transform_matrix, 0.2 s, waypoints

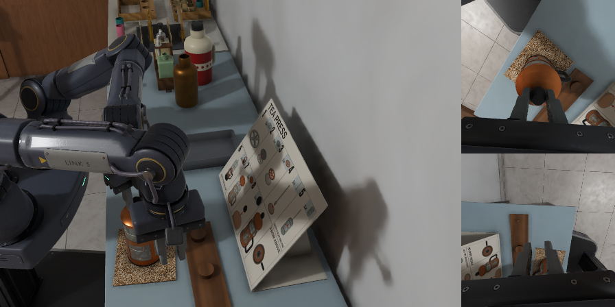R 536 -403 299, 0 0 -100, -92 -39 0, 20. L 409 -174 188, 0 0 -100, 71 71 0, 25. Base. Camera 657 -877 912, -4 78 -63, 100 6 1
right matrix: 0.385 -0.923 -0.004 0.536 -0.923 -0.385 0.000 -0.403 -0.001 0.004 -1.000 0.299; gripper: 0.020
left matrix: -0.709 0.705 0.001 0.409 0.705 0.709 -0.004 -0.174 -0.003 -0.002 -1.000 0.188; gripper: 0.025
base: 0.000 0.000 0.000

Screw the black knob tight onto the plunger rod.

right matrix: 0.385 -0.923 -0.001 0.536 -0.923 -0.385 0.005 -0.402 -0.005 0.000 -1.000 0.299
left matrix: -0.710 0.705 0.003 0.409 0.705 0.710 0.006 -0.174 0.001 0.006 -1.000 0.184; gripper: 0.050
